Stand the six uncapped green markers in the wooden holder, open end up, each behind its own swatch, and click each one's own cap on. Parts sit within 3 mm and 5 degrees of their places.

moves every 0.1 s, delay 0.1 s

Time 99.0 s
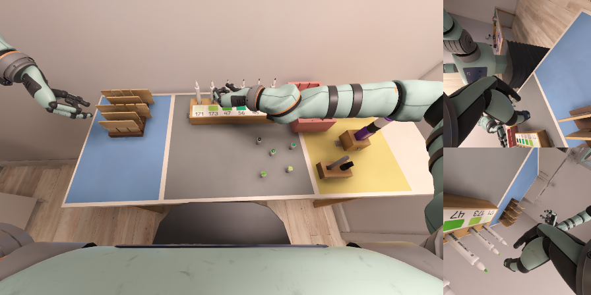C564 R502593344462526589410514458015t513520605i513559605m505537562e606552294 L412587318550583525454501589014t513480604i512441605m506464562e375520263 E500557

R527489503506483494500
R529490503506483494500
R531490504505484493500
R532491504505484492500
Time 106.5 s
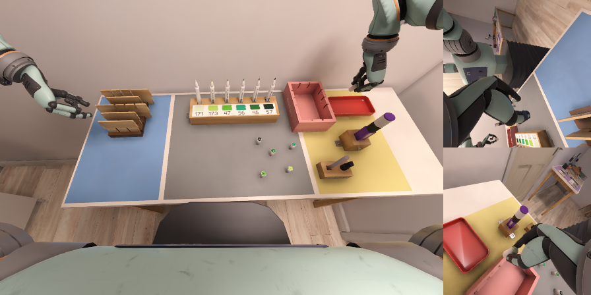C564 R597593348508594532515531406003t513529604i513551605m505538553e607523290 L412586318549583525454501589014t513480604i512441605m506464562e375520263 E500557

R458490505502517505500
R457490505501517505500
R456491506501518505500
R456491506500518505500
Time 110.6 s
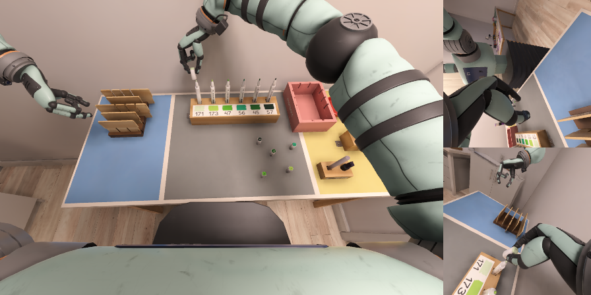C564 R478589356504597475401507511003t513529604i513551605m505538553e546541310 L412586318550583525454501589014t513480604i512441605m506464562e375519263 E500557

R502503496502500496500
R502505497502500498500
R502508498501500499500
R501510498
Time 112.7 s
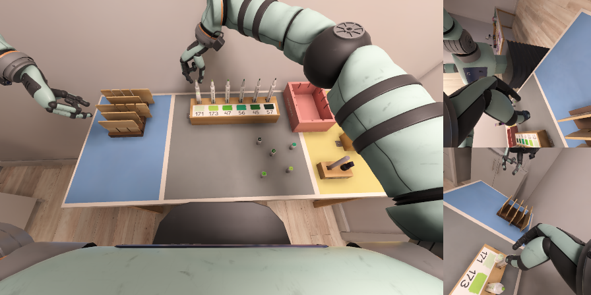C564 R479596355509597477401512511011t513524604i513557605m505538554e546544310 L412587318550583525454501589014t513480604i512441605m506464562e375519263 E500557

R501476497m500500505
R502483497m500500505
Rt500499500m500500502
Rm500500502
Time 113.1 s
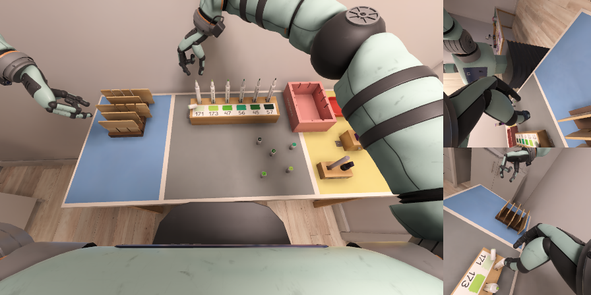C564 R479589355509597477401512511014t513521604i513558605m505537560e546540310 L412586318550583525454501589014t513480604i512441605m506464562e375520263 E500557

hold
hold
Rm500500501
R501498498
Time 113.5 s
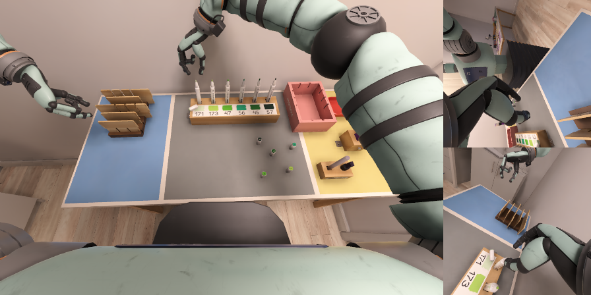C564 R479589355509597477401511511015t513520604i513558605m505537561e546540310 L412587318550583525454501589014t513480604i512441605m506464562e375519263 E500557

hold
Rm500499501
hold
hold
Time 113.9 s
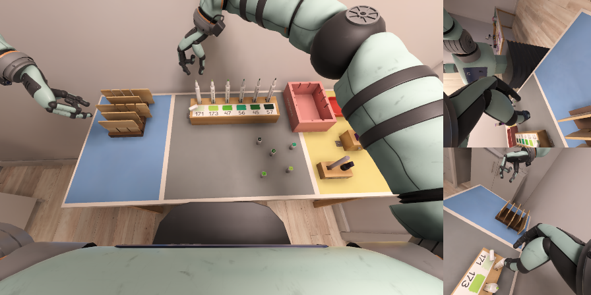C564 R479589355509597477401511511015t513520604i513558605m505537562e546540310 L412586318550583525454501589014t513480604i512441605m506464562e375519263 E500557

hold
R515493496502497504500 L513504506496503503500
R530487493504494509500 L526511514492505506500
R543487492504494511500 L538515519492505508500
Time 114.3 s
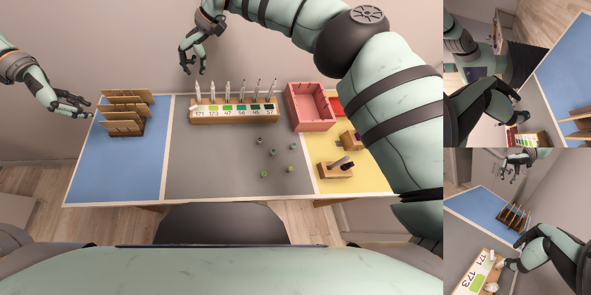C564 R483587355505598480401507508014t513520604i513558605m505536562e558540311 L416589320548586520456504590014t513480604i512441605m506464562e380520271 E500557

R551489490503494510500 L544517521494503507500
R553491488503494509500 L545517521496501506500
R551493486503494507500 L544516520498500505500e532508536
R550494485503495506500 L544515519500498505500
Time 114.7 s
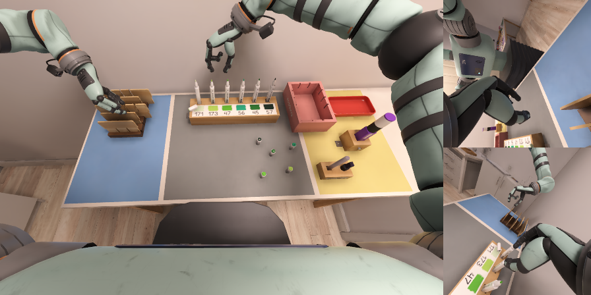C564 R502583351493599486400492500014t513520604i513558605m505536562e582541307 L433597329539591509460508591014t513480604i512441605m506464562e391523288 E500557

R550494485502496505500 L546514519502497504500
R551496485502497504500 L547513519502496504500
R551496484501497503500 L547512519503495504500
R551497483501498502500 L547513519504494503500
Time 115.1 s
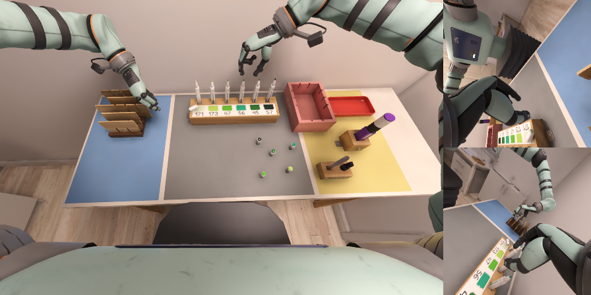C564 R524582345486598489401486494014t513520604i513558605m505536562e602541297 L453604338533594511456505589014t513480604i512441605m506464562e405528300 E500557

R549497482501498502500 L545513518504493503500
R549497482501499501500 L536514514504493502500
R548497481501499499500 L526514510504495501500
R547498480501499498500 L513509505503497501500
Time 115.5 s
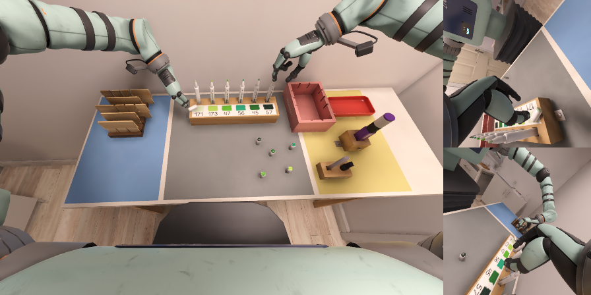C564 R545581338484598492402483492014t513520604i513558605m505536562e616539284 L471611346527595518448499585014t513480604i512441605m506464562e416534306 E500557

R547498479501500497500 L503502500
R546499478500501496500
R545500477500502495500
R544501476500503493500
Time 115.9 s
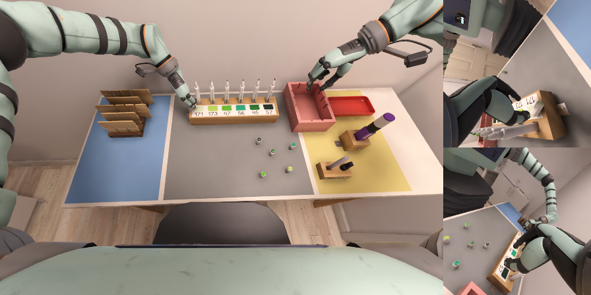C564 R566581330488599493401488493014t513520604i513558605m505536562e625535269 L473613347526594520446497584014t513480604i512441605m506464562e417534306 E500557

R542503476500503491500
R533508479500503490500
R522511484499503491500
R511507491
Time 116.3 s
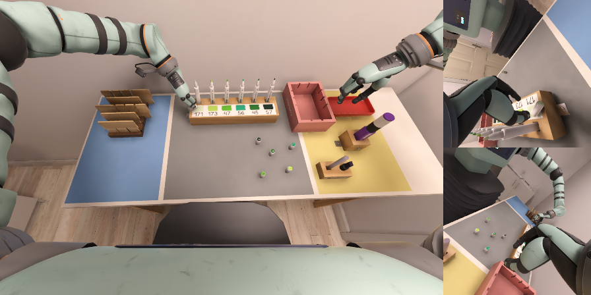C564 R583584321500600494400500497014t513520604i513558605m505536562e629530258 L473613347526594521446497584014t513480604i512441605m506464562e416534306 E500557

hold
R500499499500500499500
R499498499
hold
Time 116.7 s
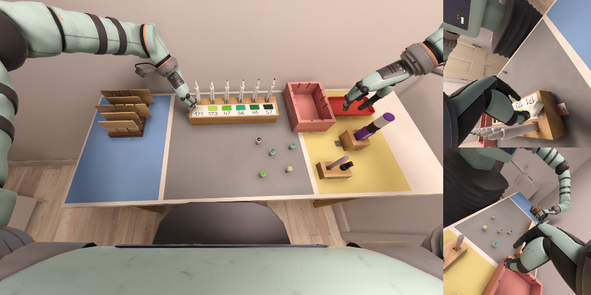C564 R585586320503600494400503498014t513520604i513558605m505536562e629530257 L473613347526594520446497584014t513480604i512441605m506464562e417534306 E500557

hold
hold
R498498499
R497499500 L498498499
hold
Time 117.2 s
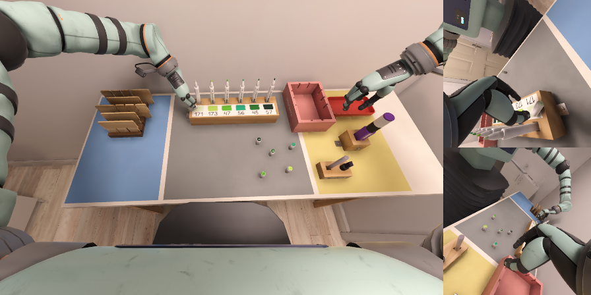C564 R584586320503600494400503498014t513520604i513558605m505536562e629530258 L473613347526594521446497584014t513480604i512441605m506464562e416534306 E500557

hold
L500508499e507505503
L501517500499500501500
R499498499 L501519500498500502500
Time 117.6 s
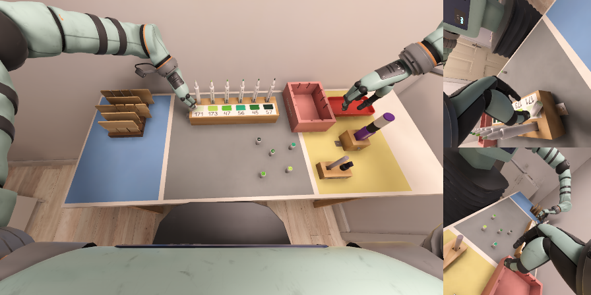C564 R584586320503600494400503498014t513520604i513558605m505536562e629530258 L473615347526594520446497584014t513480604i512441605m506464562e419536307 E500557

L500516499499500502500t500497500i500503500
L499511499t500495500i500505500
L499506499500500501500i500506500
Lt500496500i501506500
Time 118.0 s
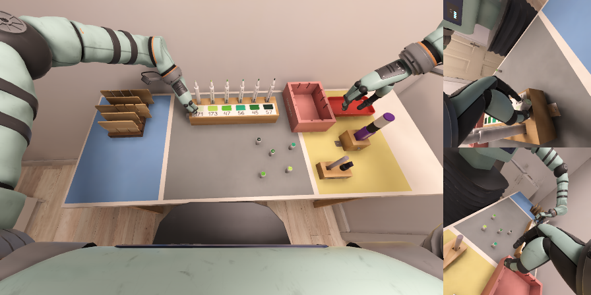C564 R584586320503600494400503498014t513520604i513558605m505536562e629530258 L473622347524595518446497584010t513476604i513444605m506464562e421540308 E500557

L499500499t500496500i501506500
Lt500496500i501507500
Lt500496500i501507499
Lt500498500i501507499
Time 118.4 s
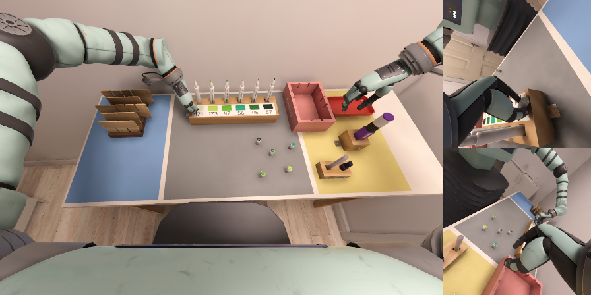C564 R584586320503600494400503498014t513520604i513558605m505536562e629530259 L473622347523596518447497584004t513473605i513448606m506464562e421540308 E500557

L498501500t500497499i501507498
L498499500500499499500t501492497i502511496m500500498
L495492498498494496500t501489496i503514495m500500497
L492483496496490493500t501490497i502510497
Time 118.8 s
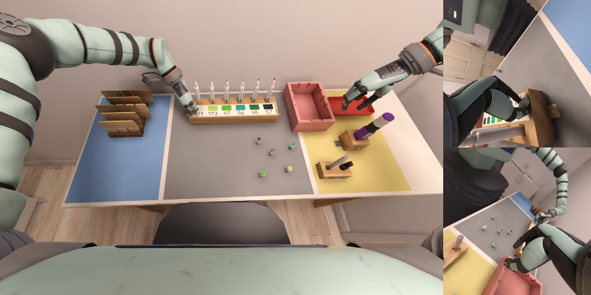C564 R584586320503600494400503498014t513520604i513558605m505536562e629530258 L473622347524595518445499584003t513473604i513450606m506464561e419540307 E500557

L490481494494488491500t500493498i500506498m500500497
L489483493493488489500t501495499i500505499m500500497
L489485494492488489500t501494498i501506498
L489486496491488490500i501506498m500500498
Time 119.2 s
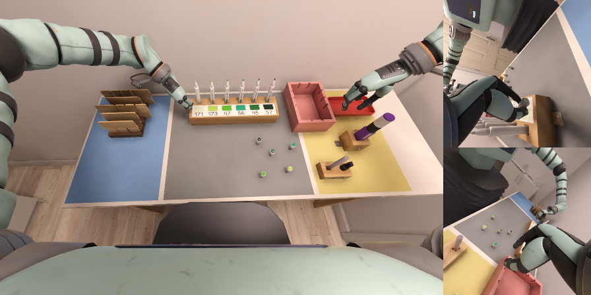C564 R584586320503600494400503498014t513520604i513558605m505536562e629530258 L469615345535593514432515572003t513473604i513450606m506463557e408539303 E500557

L489486496490488490500t500495498
L490486496490489490500
L491487496489490490500i501505499
L491487497488490490500t501494499
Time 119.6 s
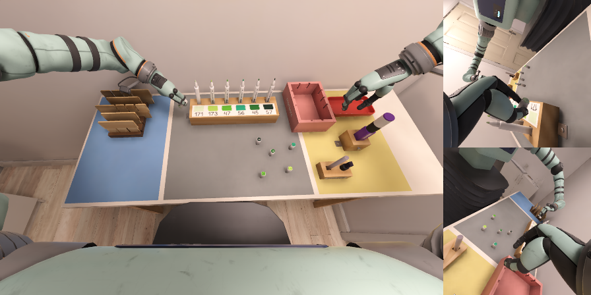C564 R584586320503600494400503498014t513520604i513558605m505536562e629530258 L465609343546588508424535555003t513473604i513450606m506463556e400541299 E500557

L492487498488490491500
L493488498488490492500
L494488498487490492500
L495489499487490492500
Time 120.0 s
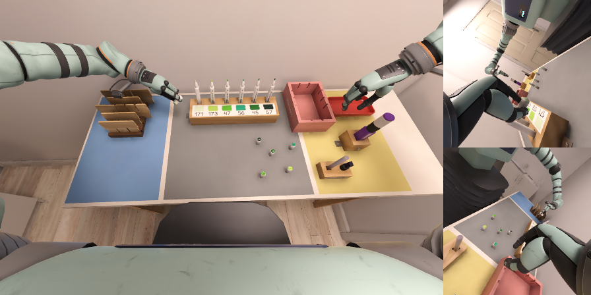C564 R584586320503600494400503498014t513520604i513558605m505536562e629530258 L462604343557582500423553535003t513472604i514449606m506463556e396543296 E500557

L496489500487491492500
L497489500486491492500
L497490501486491493500
L498490501486491493500
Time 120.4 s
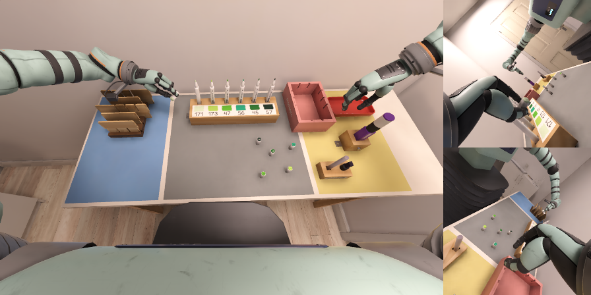C564 R584586320503600494400503498014t513520604i513558605m505536562e629530258 L461599343567574492427567511003t513472604i514449606m506463556e393545294 E500557

L499490501485491494500
L500491501485492494500e499500499
L501491502486492494500
L502491503486491495500
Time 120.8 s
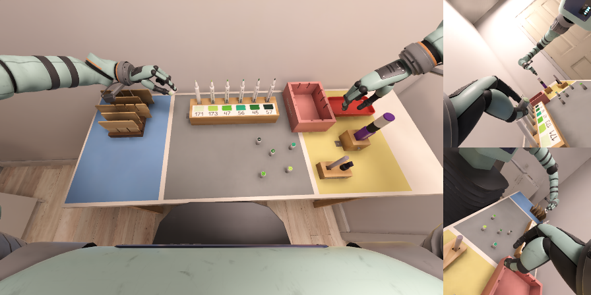C564 R584586320503600494400503498014t513520604i513558605m505536562e629530258 L461595344575565486433573486003t513472604i514449606m506463556e392545292 E500557

L502492503485491495500
L502493502485491495500
L503493503485491496500
L503493503485491496500
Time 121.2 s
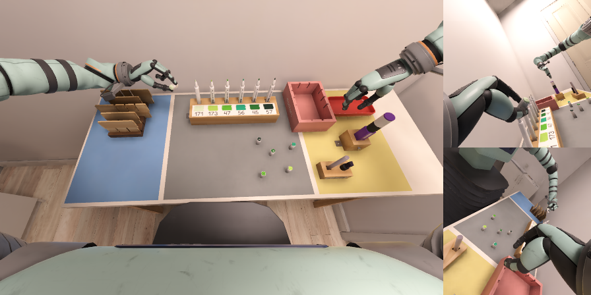C564 R584586320503600494400503498014t513520604i513558605m505536562e629530258 L462592346581556482442571460003t513472604i514449606m506463556e390544291 E500557

L504493504485491496500
L505494504485491496500
L506494504485491497500
L506495504485491497500
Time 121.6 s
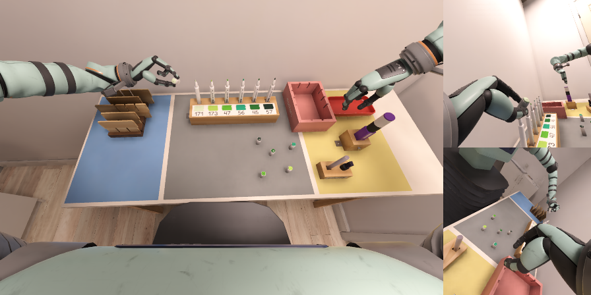C564 R584586320503600494400503498014t513520604i513558605m505536562e629530258 L465589348587546482453562437003t513472604i514449606m506463556e389543290 E500557

L506495504485490497500
L506495504485490498500
L507496504485490498500e501492500
L507496504486490498500
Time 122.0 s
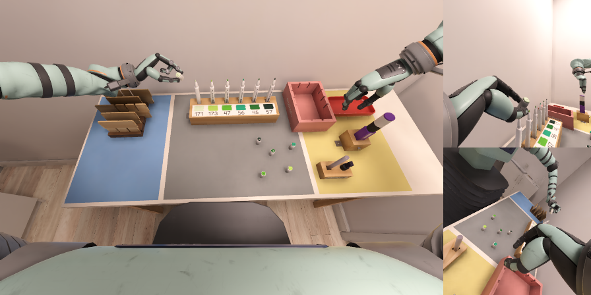C564 R584586320503600494400503498014t513520604i513558605m505536562e629530258 L468587350591539485466547418003t513472604i514449606m506463556e388540289 E500557

L508497505486490498500
L508497505486490499500
L508497505486490499500
L507499504486489499500
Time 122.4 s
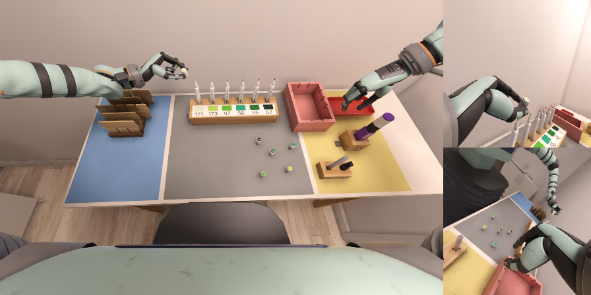C564 R584586320503600494400503498014t513520604i513558605m505536562e629530258 L472587353594534491481528406003t513472604i514449606m506463556e388539289 E500557

L507500504485489499500t502495499i500506498
L508501504486489499500
L508505504488490500500
L506509503490492500500
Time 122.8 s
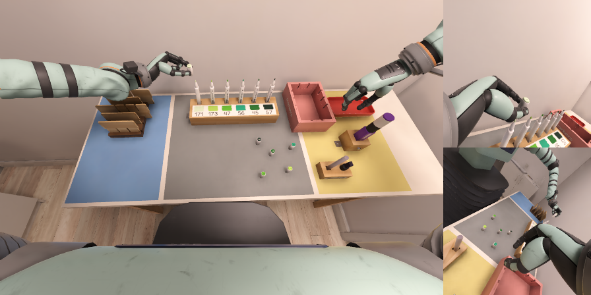C564 R584586320503600494400503498014t513520604i513558605m505536562e629530258 L475588356595532499497506400003t514473605i513450606m506463556e388541289 E500557

L504506501494496500500
hold
hold
hold
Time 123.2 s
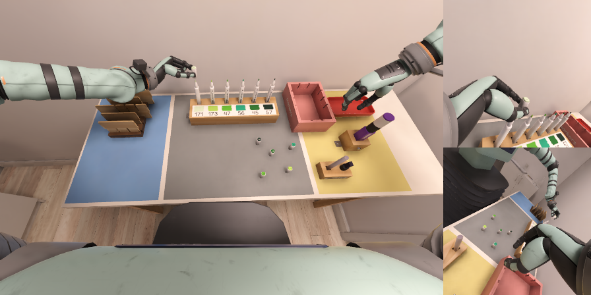C564 R584586320503600494400503498014t513520604i513558605m505536562e629530258 L477590357595532502502499400003t515473605i513450606m506463556e389542290 E500557

L499500499502500501500
L498502499502499503500
L498505499502499502500
L499506499502500501500t499494498
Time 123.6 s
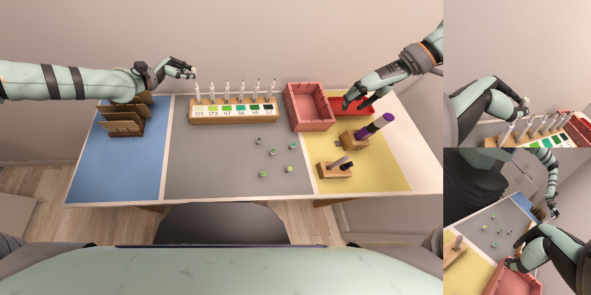C564 R584586320503600494400503498014t513520604i513558605m505536562e629530258 L476592357594534503503501400003t515473605i513450606m506463556e389542290 E500557

L500508499e504504504
L500511499
L500512498
L500511498
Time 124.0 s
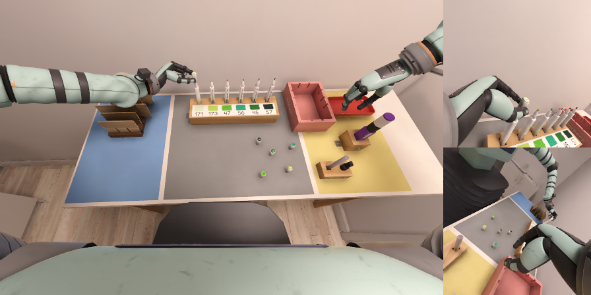C564 R584586320503600494400503498014t513520604i513558605m505536562e629530258 L476597357594535503503502400003t514473604i513450606m506463556e390544291 E500557

L499509499
L499506499
hold
hold
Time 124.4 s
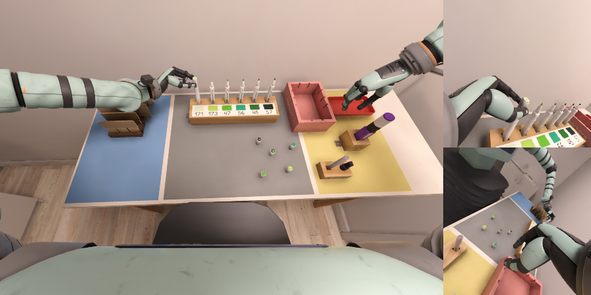C564 R584586320503600494400503498014t513520604i513558605m505536562e629530258 L476600357594535503503502400003t514473604i513450606m506463556e390547291 E500557

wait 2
L500499499t500496499i500504499
L500500499t500499500i500501500
Lt500501500i500499500
Lt500501500i500499500
Lt500502500i500498500
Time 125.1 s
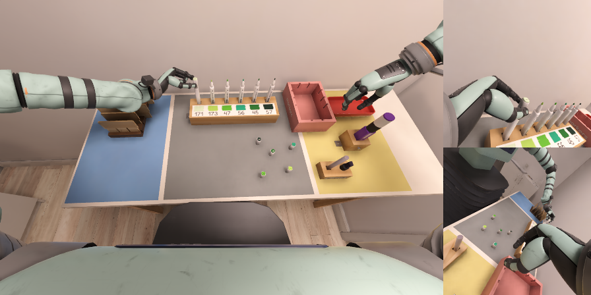C564 R584586320503600494400503498014t513520604i513558605m505536562e629530258 L476601357594535503503502400005t513474605i513449606m506463556e391547291 E500557

L499498498t500503500i500498500
L494496498t500506500i500493500m500500501
L489493498i500493499m500500502
L483490498i500495499
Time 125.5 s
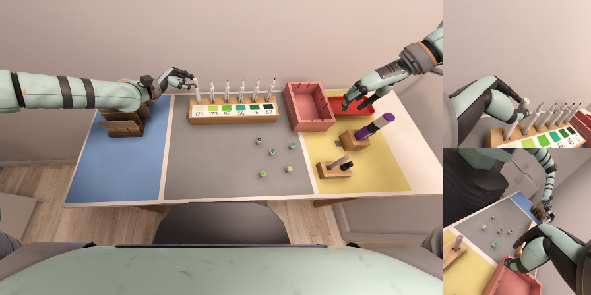C564 R584586320503600494400503498014t513520604i513558605m505536562e629530258 L474600357594535503503502400011t513478605i513444606m506463556e389546290 E500557

L480489498m500500502
L486492498m500500504
Lm500500504
hold
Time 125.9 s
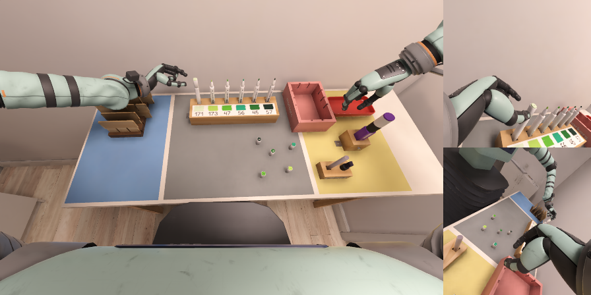C564 R584586320503600494400503498014t513520604i513558605m505536562e629530258 L468597357594535503503502400015t513480604i513441605m506464560e386543287 E500557

hold
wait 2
L500498499
hold
L501499499
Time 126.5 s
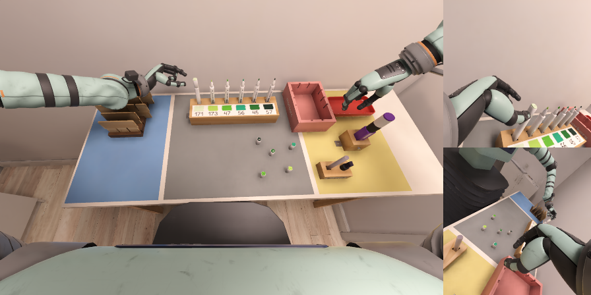C564 R584586320503600494400503498014t513520604i513558605m505536562e629530258 L468597357594535503503502400015t513480604i513441605m506464562e386543287 E500557

hold
hold
R493508499502502498500 L486489496
R486519499505504497500 L472479492502501501500
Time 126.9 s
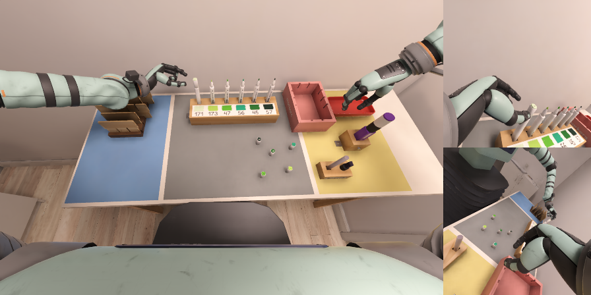C564 R584586320504600494400504499014t513520604i513558605m505536562e629531258 L468596356594535503502502400015t513480604i513441605m506464562e385542286 E500557

R480527497505506498500 L464476484507505502500
R476533495504508500500e500507504 L460478477511507503500
R474535494503509502500 L458483472512509504500
R473535492502509504500 L458488469512510506500
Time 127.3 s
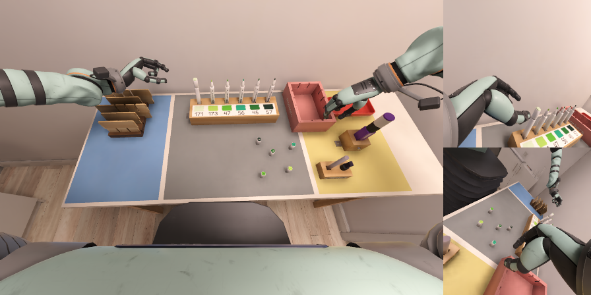C564 R575600319506600500401506509014t513520604i513558605m505536562e630534260 L452587349592538501496514401015t513480604i513441605m506464562e377533274 E500557

R474535490501508504500 L458492468512511507500
R476534490500507503500 L457494468511512509500
R482530492500504502500 L456496469509512511500
R490524494 L457497470508512512500
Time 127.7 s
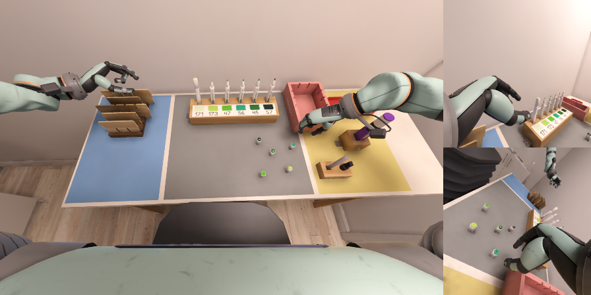C564 R564616316501600500402501520014t513520604i513558605m505536562e629542263 L433585336587550495478529407015t513480604i513441605m506464562e371527260 E500557

R496513497 L458498473506513512500
R500504498 L459498477503513513500
L462498480501513514500
L465497484500514514500
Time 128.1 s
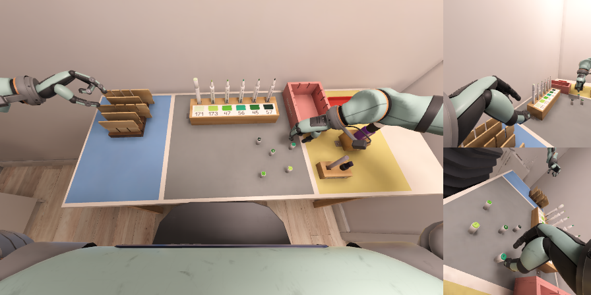C564 R562621315500600500402500521014t513520604i513558605m505536562e629544264 L414585324574566484456529415015t513480604i513441605m506464562e370525251 E500557

L468497488498514514500
R500498500 L470497492497513514500e504494509
L473497495496513514500
L476496498495513513500
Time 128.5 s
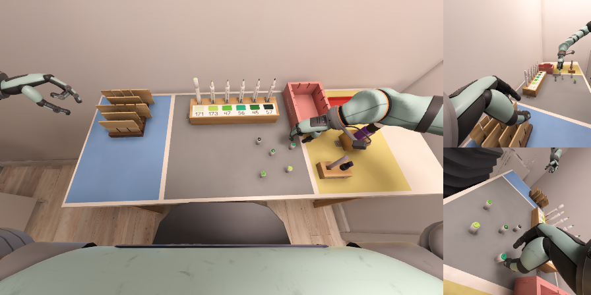C564 R562621315500600500402500521014t513520604i513558605m505536562e629544265 L400585319554578470436516425015t513480604i513441605m506464562e371523254 E500557

L479500501495511511500
L483505503495509508500
L490504502497505504500e503507515
Le500505504
